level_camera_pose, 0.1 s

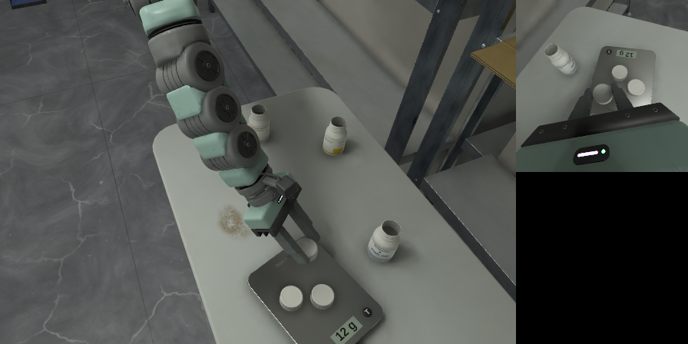R 91 674 365, 55 79 -27, -45 0 -89, 43. Base. Camera 759, 0 78 63, 100 0 0
R523669341555579473455500411043 B500500500

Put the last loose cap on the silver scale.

R523675338553579469450500414036
